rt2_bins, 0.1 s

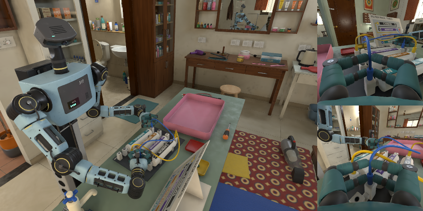R 450 4 88, -38 93 -1, 93 38 1, 1, tips 19 -9 110, 19 8 107, -19 11 108, -19 -12 108. L 416 252 86, 80 -60 2, -60 -80 0, 2, tips 19 9 109, 19 -10 109, -19 -12 109, -19 11 109. Base. Camera 810 -631 764, -32 81 -49, 93 37 -1

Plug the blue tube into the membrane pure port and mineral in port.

0 129 128 127 128 128 128 255 128 128 128 128 128 128 128 128 128 128 128 128 128 128 127 128 128 128 254 128 128 128 128 128 128 128 128 128 128 128 128 128 128 128
